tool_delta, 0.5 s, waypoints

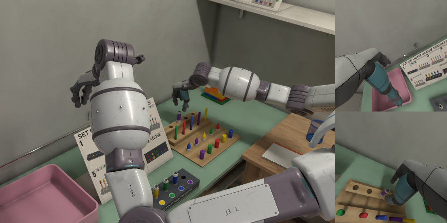R 115 910 1487, 1 100 -1, -57 1 82, 28, tips 21 24 153, 22 91 155, 9 55 93. L -192 585 908, 0 100 0, 77 0 -64, 119, tips 22 14 152, 30 -130 154, 6 -130 154. Base. Camera 1050, 3 54 84, 100 -6 0

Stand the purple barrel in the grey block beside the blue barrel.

R496505511500499497499t500499500i500499500m500500500 L500500500500500500500 B500500500
